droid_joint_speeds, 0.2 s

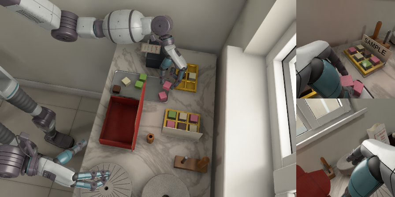R joints -3 15 -12 131 9 -43 68, 544 -71 971, 47 73 -50, 87 -48 11, 119, tips 21 -14 152, 30 130 154, 6 130 155. L joints 22 24 14 90 60 -76 -4, 660 371 869, -4 -58 -81, -100 6 1, 14, tips 21 -33 153, 24 -81 155, 9 -54 81. Torso joints 554. Base. Camera 749 -189 1792, -14 44 -89, 92 38 5

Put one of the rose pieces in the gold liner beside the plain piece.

[0.00, 0.00, 0.00, 0.00, 0.00, 0.00, 0.00, 0.00, 0.000, 0.000, 0.000, 0.000, 0.000, 0.000, 0.000, 0.000, 0.000, 0.32, 0.01, 0.03, -0.45, -0.24, 0.28, 0.19, 1.00, 0.000, 0.000, 0.000, 0.000, 0.000, 0.000, 0.000, -0.005, -0.007, 0.000, 0.000, 0.000, 0.00]
